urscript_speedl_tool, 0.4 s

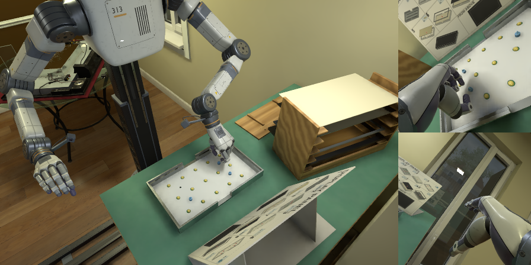R -399 591 418, 56 57 -60, 39 -82 -42, 96, tips 15 -12 123, 21 106 124, 4 106 125, -13 107 122, -28 104 102. L 44 734 647, 0 100 -1, -60 1 80, 12, tips 18 -28 106, 17 -66 108, 6 -43 74, -10 -40 63, -21 -39 59. Base. Camera 763, -3 68 74, 100 5 0

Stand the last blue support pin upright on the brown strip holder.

speedl(in_tool([0.000, 0.000, 0.000, 0.00, 0.00, 0.00]), a=5) # right
rq_move(0) # right
set_thumb([0.000, 0.000, 0.000]) # right
set_index([0.000, 0.000, 0.000]) # right
set_middle([0.000, 0.000, 0.000]) # right
set_ring([0.000, 0.000, 0.000]) # right
set_little([0.000, 0.000, 0.000]) # right
speedl(in_tool([-0.111, 0.030, -0.074, 0.08, 0.09, -0.47]), a=5) # left
rq_move(223) # left
set_thumb([0.000, 0.000, 0.000]) # left
set_index([0.000, 0.000, 0.000]) # left
set_middle([0.000, 0.000, 0.000]) # left
set_ring([0.000, 0.000, 0.007]) # left
set_little([0.000, 0.000, 0.000]) # left
set_base([0.000, 0.000, 0.000])
